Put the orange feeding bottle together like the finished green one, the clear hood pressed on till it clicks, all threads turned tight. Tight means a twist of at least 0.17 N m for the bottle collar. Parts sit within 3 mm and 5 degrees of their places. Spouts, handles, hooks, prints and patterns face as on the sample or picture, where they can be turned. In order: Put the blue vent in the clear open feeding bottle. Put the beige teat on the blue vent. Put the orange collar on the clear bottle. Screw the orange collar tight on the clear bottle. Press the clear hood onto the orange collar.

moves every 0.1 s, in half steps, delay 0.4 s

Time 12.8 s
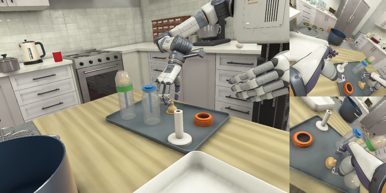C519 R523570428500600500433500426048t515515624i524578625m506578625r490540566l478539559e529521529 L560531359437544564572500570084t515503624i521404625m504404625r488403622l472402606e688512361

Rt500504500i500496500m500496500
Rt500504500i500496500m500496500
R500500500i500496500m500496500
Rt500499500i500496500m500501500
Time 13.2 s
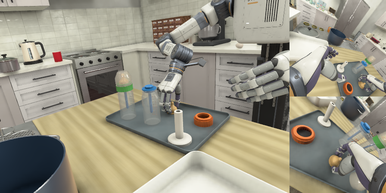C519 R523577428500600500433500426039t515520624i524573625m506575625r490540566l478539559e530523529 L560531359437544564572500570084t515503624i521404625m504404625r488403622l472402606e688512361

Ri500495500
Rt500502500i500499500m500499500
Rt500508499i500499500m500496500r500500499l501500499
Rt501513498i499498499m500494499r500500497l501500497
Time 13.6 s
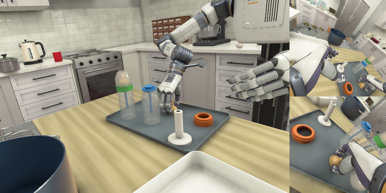C519 R523577428500600500433500426036t515521625i524570625m506573625r490540566l478539559e530523529 L560531359437544564572500570084t515503624i521404625m504404625r488403622l472402606e688512361

Rt501508499i499498499m500497499
R500494500t501508498i499497499m500496498r500500497
R500480500r500500497l501500498
R500454500l501501498
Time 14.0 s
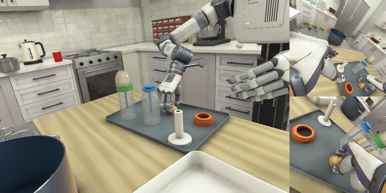C519 R523577428500600500433500426034t515521624i524569626m506572626r490540565l479539558e530523529 L560531360437544564572500570084t515503624i521404625m504404625r488403622l472402606e688512361

R500426500t501508499m500495499r500500497l501501498e490478501
R500404500t501508499i500495499l500500498
R500390500r500501497l500500498
R500386500t501509498l500500498
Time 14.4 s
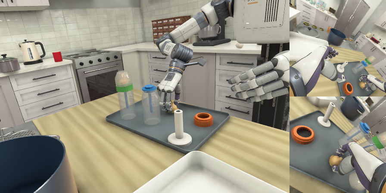C519 R523573428500600500433500426033t515522624i523570625m506572625r490540561l479539555e529521530 L559531359437544565572500570084t515503624i521404625m504404625r488403622l472402606e688512361

R498384499500502500500i499494499r500501498
R481404482r500501498l500501499
R456436456m500496499l500501499
R431470433t500509499r500501499
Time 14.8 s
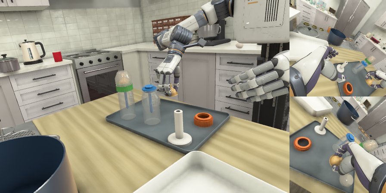C519 R523552428500600500432500426033t515523624i524570625m506571625r490541558l479540553e526514529 L560531359437544564572500570084t515503624i521404625m504404625r488403622l472402606e688511361

R419490424t500510499r499501499l500501499
R424498428500502500500t501511498m500496499
R438502442
R459504461
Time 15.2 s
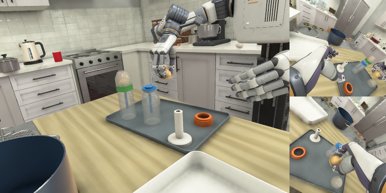C519 R515538421500600500432500427032t515523624i524569625m506571625r490542557l478541551e524507520 L560531360437544564572500570084t515503624i521404625m504404625r488403622l472402606e688511361

R479506481r500501500
hold
hold
hold
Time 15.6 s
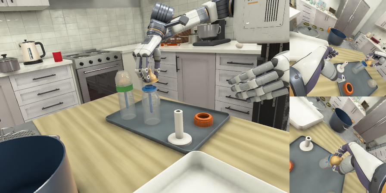C519 R503538409500600501431501427032t515523624i524570625m506571625r489542556l478542551e525504509 L560531359437544564572500570084t515503624i521404625m504404625r488403622l472402606e688511361

R502508500500500506500
R502516500501500510500
R502522500
R502520500501500504500e504516501
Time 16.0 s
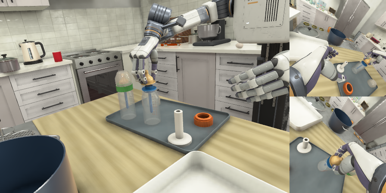C519 R502538408500600500431500427032t515523624i524570625m506571625r490543556l478542551e525504508 L560531360437544564572500570084t515503624i521404625m504404625r488403622l472402606e688511361

R500514500
R500508500
hold
hold
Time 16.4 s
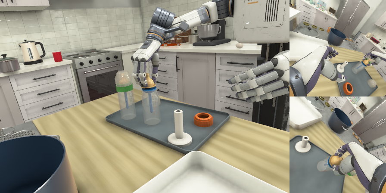C519 R502542408495600501431497427032t515523624i524570625m506571625r490543556l478542551e525506509 L560531359437544564572500570084t515503624i521404625m504404625r488403622l472402606e688512361

Rt501508499i499495499m500497499
R500500500500498500500t500503500i500498500m500499500
Rt500499500i500501500m500501500
R500498500t500497500i500503500m500503500
Rt500495500i500505500m500505500
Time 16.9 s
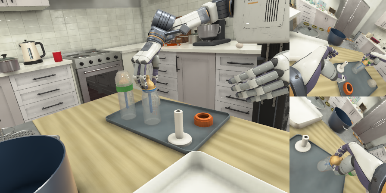C519 R502543408495600501431497427032t515523624i524570625m506571625r490543556l478542551e526507508 L560531359437544564572500570084t515503624i521404625m504404625r488403622l472402606e688512361

Rt500492500i500509500m500508500r500498503l500498504
Rt500494500i500507500m500506500r500499503l500499503
Rm500503500r500498506l501498506
Rl501500503
